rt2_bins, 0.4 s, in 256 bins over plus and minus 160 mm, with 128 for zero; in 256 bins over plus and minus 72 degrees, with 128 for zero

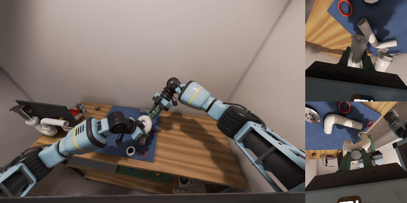R 506 1 1017, -38 61 -69, -88 -48 6, 31. L 436 36 946, 29 -50 -82, 85 53 -2, 35. Base. Camera 106 -1 1447, 77 -1 -64, -1 -100 0

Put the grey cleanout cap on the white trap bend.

0 129 126 131 83 165 61 254 128 128 128 128 128 128 198 128 128 128
